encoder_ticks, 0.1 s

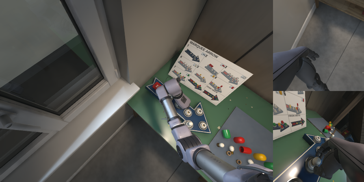R joints 10 0 72 -25 -108 135, 365 -363 888, 0 0 -100, -74 -67 0, 29, tips 11 25 123, 23 70 125, 5 67 124, -12 42 58, -28 40 52. L joints -34 0 51 6 -32 0, -168 256 660, -79 -9 -61, -61 -3 79, 96, tips 15 12 123, 26 -105 124, 5 -106 125, -16 -106 122, -40 -102 103. Torso joints 646. Base. Camera 214 -15 1733, 35 -10 -93, -27 -96 0
2156,2050,2863,1760,816,3588,29,11,25,123,23,70,125,5,67,124,-12,42,58,-28,40,52,1656,2049,2625,2117,1687,2044,96,15,12,123,26,-105,124,5,-106,125,-16,-106,122,-40,-102,103,646,0,0,2048

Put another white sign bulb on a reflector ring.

2155,2050,2865,1757,818,3583,34,14,21,124,23,71,125,5,72,125,-12,40,64,-28,39,57,1656,2049,2625,2117,1687,2044,96,15,12,123,26,-105,124,5,-106,125,-16,-106,122,-40,-102,103,646,0,0,2048
